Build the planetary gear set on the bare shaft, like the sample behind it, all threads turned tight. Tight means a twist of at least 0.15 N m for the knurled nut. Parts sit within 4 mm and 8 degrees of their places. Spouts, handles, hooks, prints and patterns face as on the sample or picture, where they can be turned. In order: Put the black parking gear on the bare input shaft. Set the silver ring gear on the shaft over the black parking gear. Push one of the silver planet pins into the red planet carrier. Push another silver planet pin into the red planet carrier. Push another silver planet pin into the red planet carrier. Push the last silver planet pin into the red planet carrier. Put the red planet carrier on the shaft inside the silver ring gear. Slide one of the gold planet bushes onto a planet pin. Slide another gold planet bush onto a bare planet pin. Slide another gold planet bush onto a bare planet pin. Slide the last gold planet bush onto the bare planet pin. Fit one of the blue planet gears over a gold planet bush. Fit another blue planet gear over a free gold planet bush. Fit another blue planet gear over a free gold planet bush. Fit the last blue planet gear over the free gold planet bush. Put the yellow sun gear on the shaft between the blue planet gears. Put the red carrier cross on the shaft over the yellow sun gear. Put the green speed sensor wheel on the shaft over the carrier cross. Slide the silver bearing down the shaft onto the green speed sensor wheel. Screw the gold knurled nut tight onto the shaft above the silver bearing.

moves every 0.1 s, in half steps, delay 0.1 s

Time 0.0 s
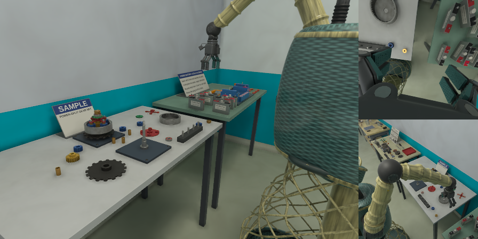C519 R551541613500600499563500577112e629411557

hold
B499500503
B497500512
B494500524
R498498497 B491500536
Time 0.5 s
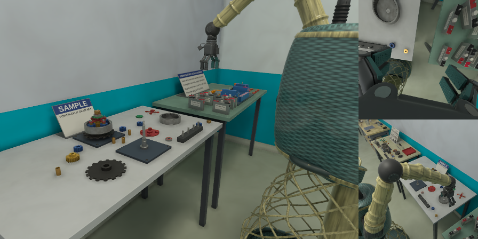C519 R548541610500600499562501579112e628411556

R497498495 B488500547
B486499556
R498500497 B484499565
B483499569
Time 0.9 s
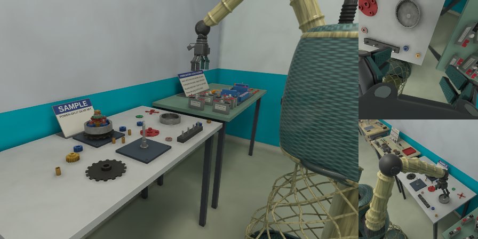C519 R530541590500600499549501587112e619411549

B481499574
B480499576
B480499577
B481499575
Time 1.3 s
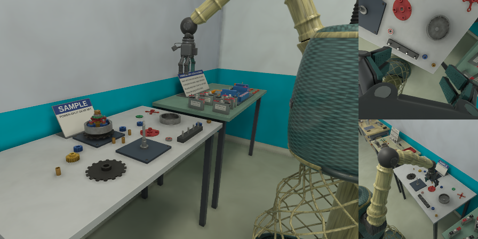C519 R511541555501600499528500596112e606411536

B482499572
B484499566
B485499559
B487499551
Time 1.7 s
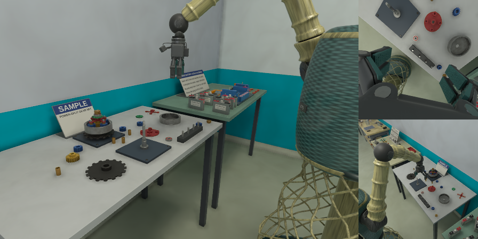C519 R500541519501600500507500600112e597411520

B490499540
R499500503 B492499529
B495500517
R501500506
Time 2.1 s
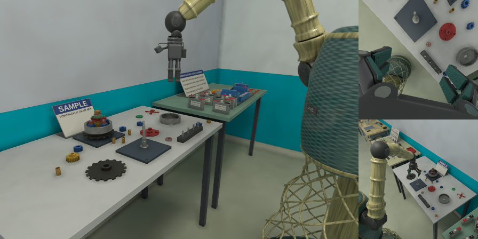C519 R497541500501600500496500600112e593411510

hold
R500500500
hold
hold
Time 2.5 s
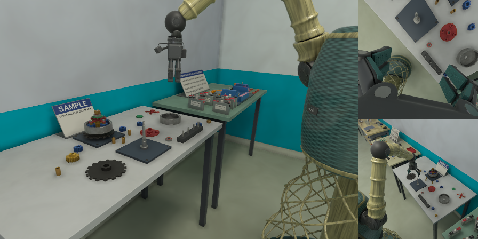C519 R497541500501600500496500600112e593411510

hold
hold
R494504494497504499500
R486508485497510499460
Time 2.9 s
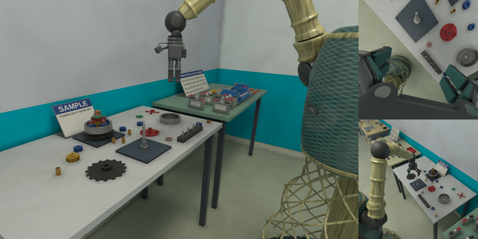C519 R497541500501600499496501600112e593411510

R472516473493518497460
R460522461491524496460
R452530452488530496460
R448532450485532495479
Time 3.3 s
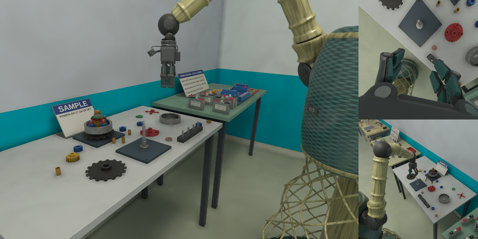C519 R490545493503600494511506599064e586415508

R447534448484534493500
R445534449486536492500
R444536448486534492500
R445538445485534491500
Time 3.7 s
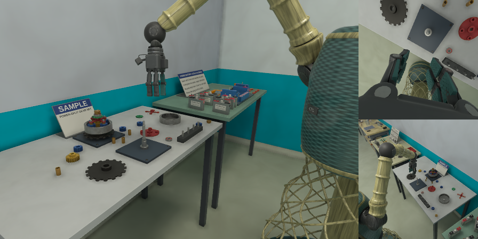C519 R478553481505598482537514592051e573423504

R446538447486534490500
R444540448486534490500
R445542449485534488500
R447544448487534487500
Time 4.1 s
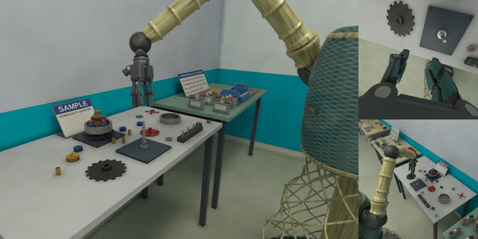C519 R465562468509595469563518575051e557438500

R445544449487534487500
R444546448486532485500
R444550448488532484500
R445554449489532483500
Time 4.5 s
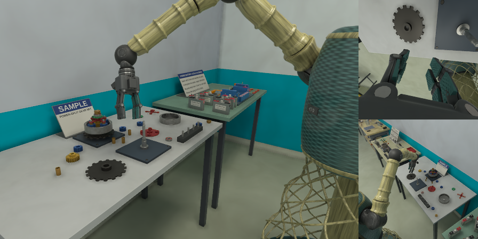C519 R453573457511590459582515556051e545454496

R447558448489532483500
R447564448487530482500
R449570452488528484500
R453574458491526485500
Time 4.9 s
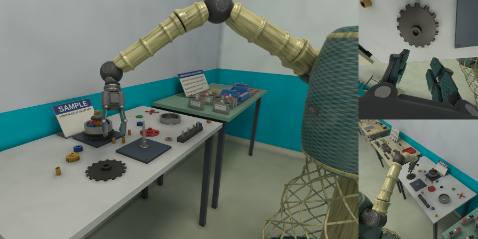C519 R442584447514586450592507538051e537469493

R467570469493520488500
R477562479495512491500
R489546490498508497500
R496530498
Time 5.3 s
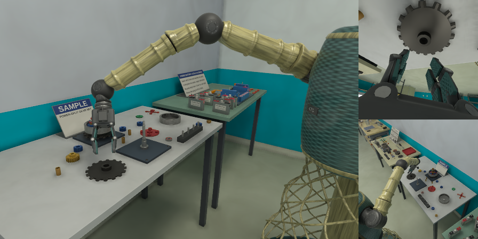C519 R436599440515582445597500526051e530488491

R500512500
R502502499498500501500
R500500500
hold
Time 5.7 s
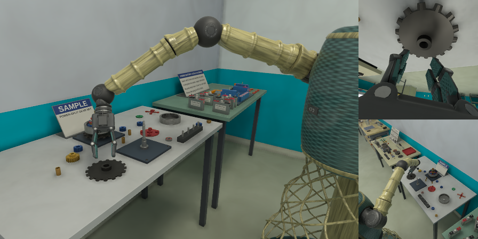C519 R436602440514582444597500525051e529491491

R500500500
R502508499
R503520501
R503536501
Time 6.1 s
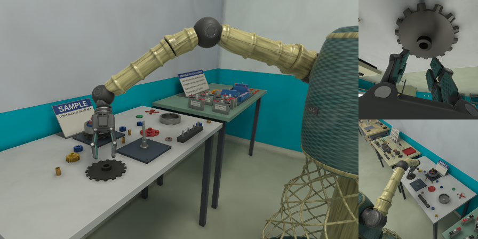C519 R436603440514582444597500525051e529492491

R503544501
R503538501
R500524500
R500512500
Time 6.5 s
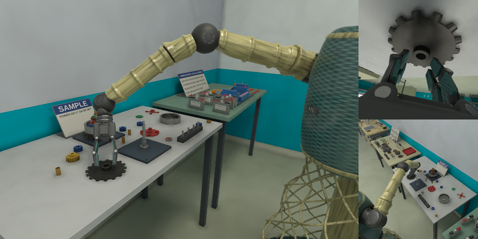C519 R436611440514582444597500525051e527497491

hold
hold
R500498500500500500460
R500498500500500500460
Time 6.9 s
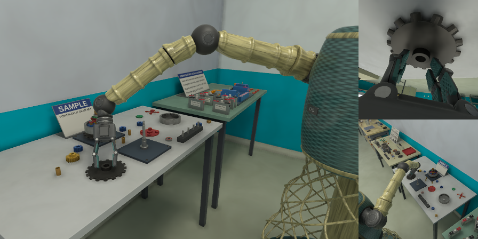C519 R436612440514582444597500525050e527499491

R500500500500500500460
R500500500500500500490
R500500500500500500490
R500500500501500502490
hold
hold
R500500500500500500500
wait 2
R500490500
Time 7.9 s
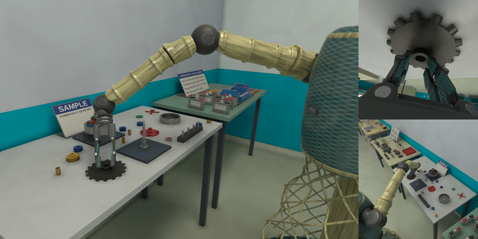C519 R436612440514582444597500525038e527499491

R500478500
R501454502
R505430504
R507408512
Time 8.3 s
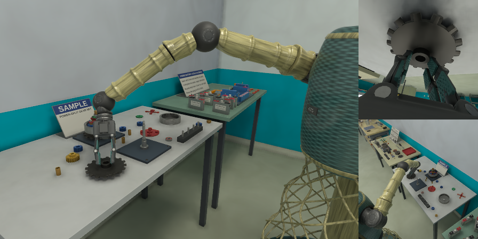C519 R436607441514582444597500525038e528496491

R512404519
R518408529
R525414536
R529420543e529426520
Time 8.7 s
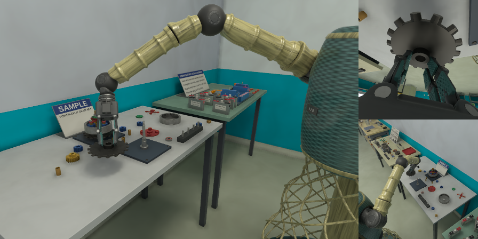C519 R439589445514582444597500525038e532480494

R535428549
R541436559
R544442567
R548450574500500500500
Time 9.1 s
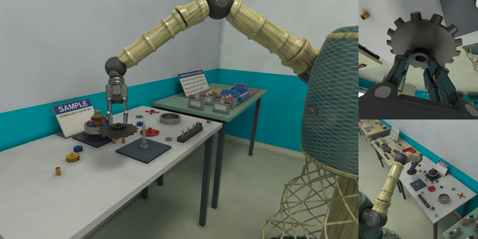C519 R447575457514582444597500525038e539464500

R552460576
R552470576
R550482573
R544494567502502499500
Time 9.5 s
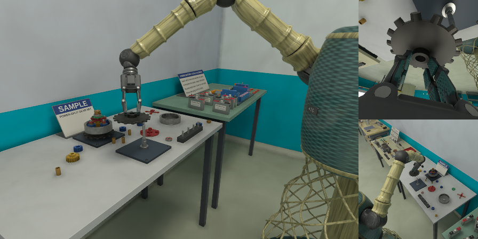C519 R457568473513582444597501524038e547452511

R536504555
R527510540
R521516527
R512516516
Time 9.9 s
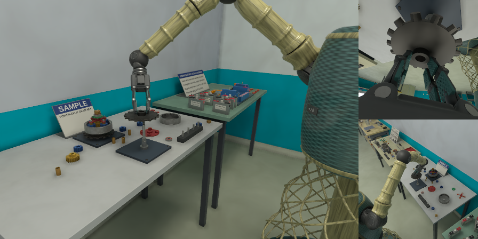C519 R464571484513582445597500523038e551447519

R507512507
R501504502
hold
hold
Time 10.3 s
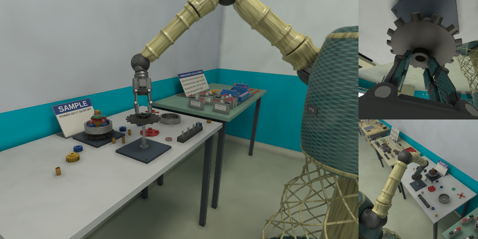C519 R465574485513582445597500523038e550449521

R503492501
R503494501
R503502501
R503510501
R503516501499498503500
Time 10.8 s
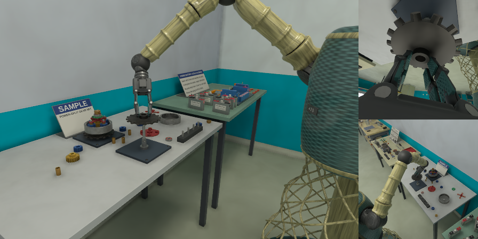C519 R466575485513582445597500523038e550449521

R502520499
R503522501500500500500
R501526502
R500536500
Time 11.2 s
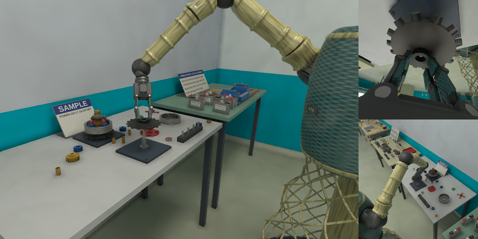C519 R466580485513582444597501524038e548452521

R500546500
R501554502
R501552502
R503540501
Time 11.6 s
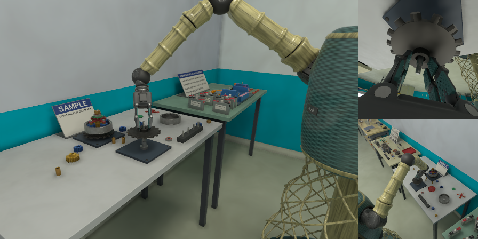C519 R466591485513582444597501524038e544459522

R502522499
R502506499
hold
hold
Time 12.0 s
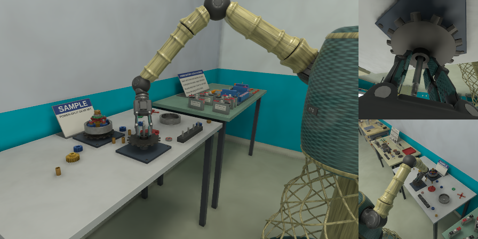C519 R466599485513582444597501524038e541463523

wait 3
R503492501
R503490501
hold
R502492499
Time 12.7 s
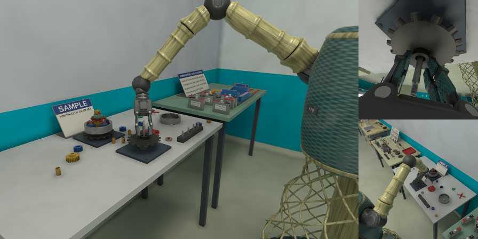C519 R466598485513582444597501524038e541463523

R502494499
hold
R501496502
R501498502
R502502499
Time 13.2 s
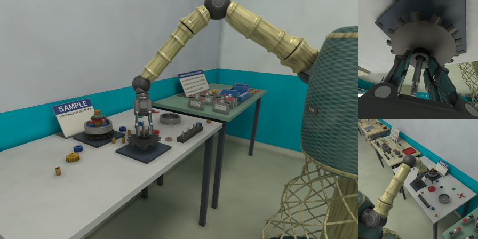C519 R466599485513582444597501524038e541463523

R502504499
R500504500
R501504502
R503506501
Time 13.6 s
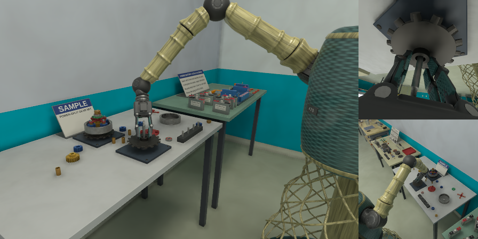C519 R466601485513582445597501524038e540464523

R502504499
R502504499
R502504499
R502506499
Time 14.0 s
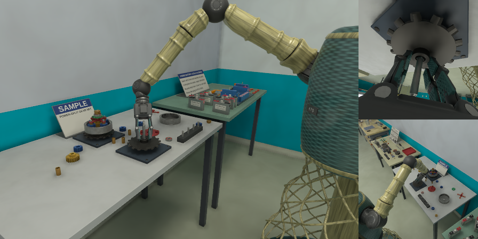C519 R466603485513582445597501524038e540466523

R502504499
R502504499
R502502499e496504493
R502500499
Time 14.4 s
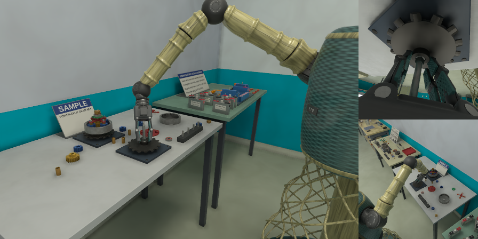C519 R466606485513582445597501524038e539468523

hold
hold
hold
R502500499500500500514
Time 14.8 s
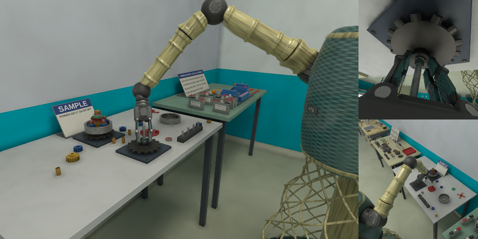C519 R466606485513582445597501524038e538468522

hold
hold
hold
hold
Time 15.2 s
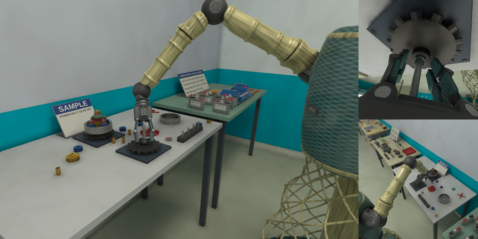C519 R466606485513582445597501524052e538468522

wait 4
R500500500
hold
hold
R500490500
R500476500
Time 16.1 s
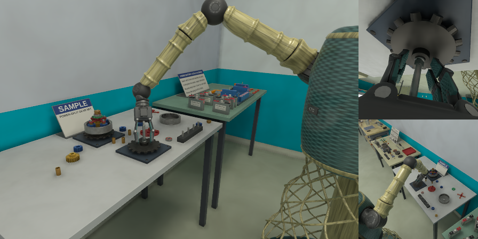C519 R466607485513582445597501524052e538468522

R500456500
R502440499
R502426499
R502420499
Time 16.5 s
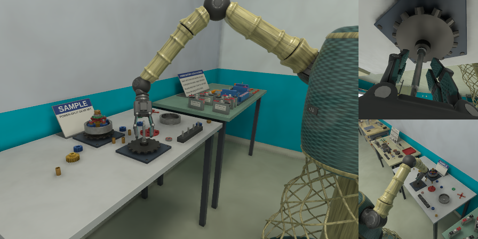C519 R466598485513582445597501524052e541463522

R500418500
R500420500
R500436500
R502452503
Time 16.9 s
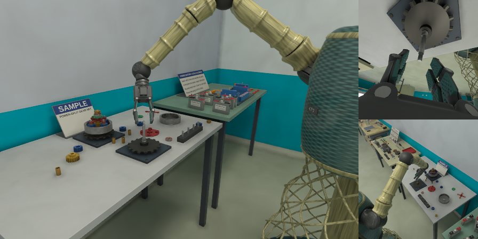C519 R466581485513582445597501524052e548452521

R504468514501496502500
R504474526503494505480
R508482544507490507500
R515486562511486510500
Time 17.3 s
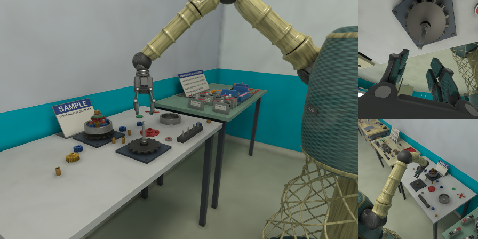C519 R466572488512583446597503526049e552447522

R517494581513482513500
R519504596517478516500
R521510602517476516500
R522516604518476515500
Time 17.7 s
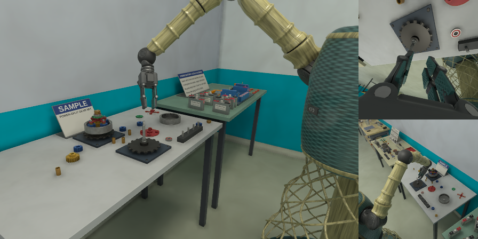C519 R470571505510589455592509539032e556442527

R520522605518476515500
R521524602519474512500
R521528602519474512500
R520530601519474512500
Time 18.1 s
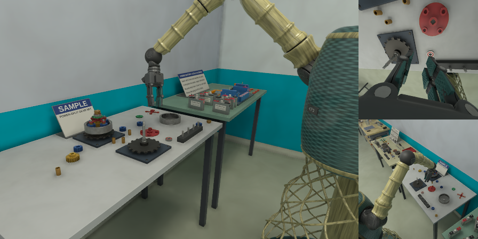C519 R474576528507595469581512557032e560441534

R521534602521474511500
R520536601520474509500
R519542596519476507500
R518546594519476507500
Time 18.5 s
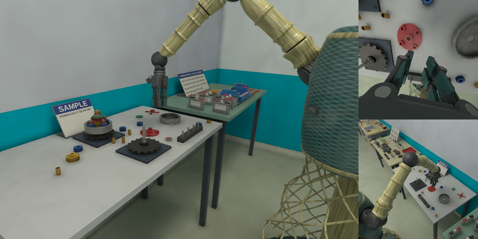C519 R479583551504598483568510573032e561442541

R517548588518478506500
R516550579518480506500
R511550559514484503500
R507544538508490502500
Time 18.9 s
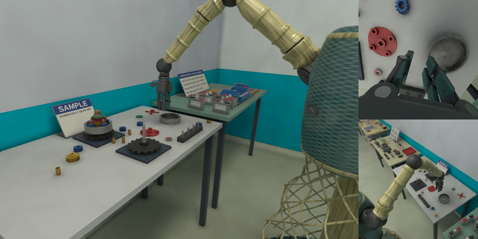C519 R482594570501600495554503584032e559447547

R504534521506494501500
R504524510
R501510502
hold
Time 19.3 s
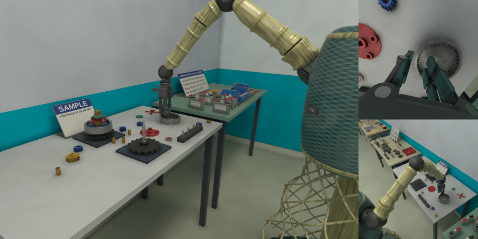C519 R483602576501600499549500587032e556452549

hold
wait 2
R499506498501500502500
R501516497
R501534497
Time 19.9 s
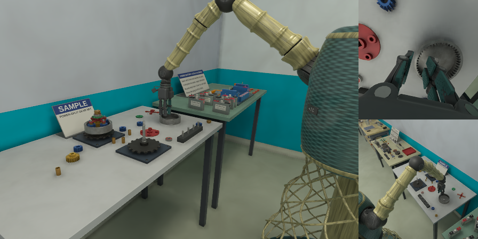C519 R483603576500600500549500587032e556452549

R500546500
R500546500
R502538499
R501526497
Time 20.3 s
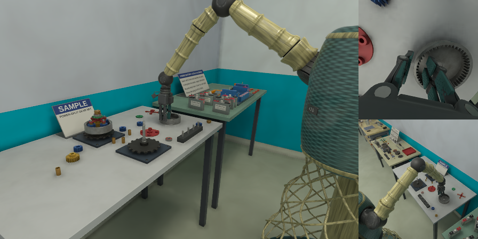C519 R483612576500600500549500587032e552458550

R501518497
R501510497
hold
R500500500500500500468
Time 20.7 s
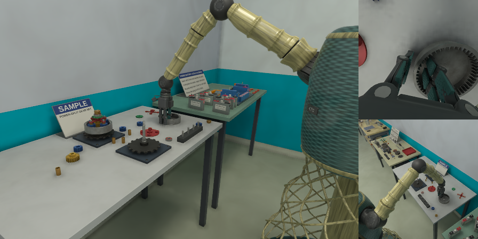C519 R484616576500600500549500587032e550461550

hold
hold
hold
hold
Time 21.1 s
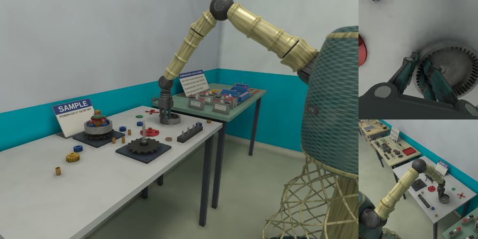C519 R483616576500600500549500587015e551461551

hold
R502494499
R502488499
R501472497
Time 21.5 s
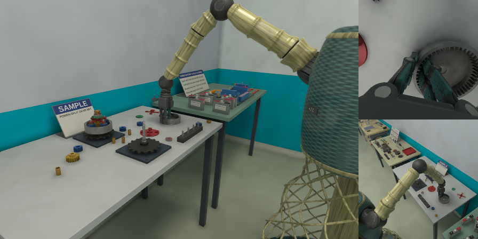C519 R483616576500600499549501587015e551461552

R500456496
R499438491
R498420482508500497500
R492416468
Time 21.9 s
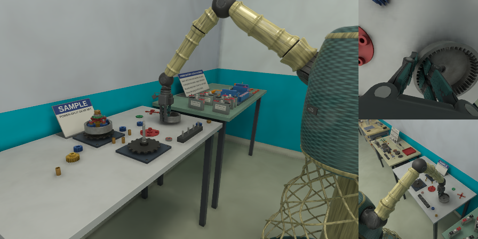C519 R483610576499600497550503587015e554457552

R489420455
R487428440
R482430429505500497500
R478432415
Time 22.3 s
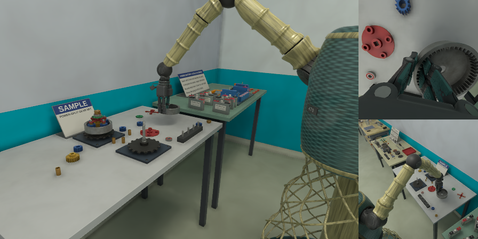C519 R481595567499600499550502587015e558447543

R477436406
R477444402506500499500
R476450400
R476456400
